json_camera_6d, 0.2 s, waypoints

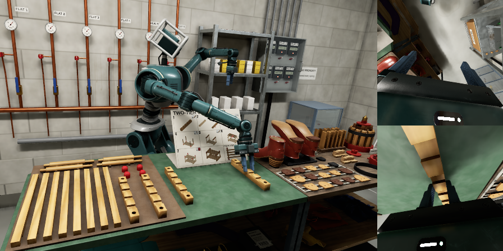R 292 211 1257, 9 99 -11, 92 -4 38, 29. L 292 -303 1848, -7 96 28, 34 -25 91, 110. Base. Camera 578, 7 -96 -28
{"right": {"position": [0.292, 0.211, 1.257], "rotation": [-0.374, 0.138, 0.917, 0.923, -0.044, 0.383], "gripper": 0.029}, "left": {"position": [0.292, -0.303, 1.848], "rotation": [-0.938, -0.159, 0.309, 0.340, -0.245, 0.908], "gripper": 0.110}, "base": [0.000, 0.000, 0.000]}

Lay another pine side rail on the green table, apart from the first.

{"right": {"position": [0.293, 0.216, 1.259], "rotation": [-0.375, 0.139, 0.917, 0.923, -0.043, 0.383], "gripper": 0.000}, "left": {"position": [0.292, -0.303, 1.848], "rotation": [-0.938, -0.159, 0.309, 0.340, -0.245, 0.908], "gripper": 0.110}, "base": [0.000, 0.000, 0.000]}
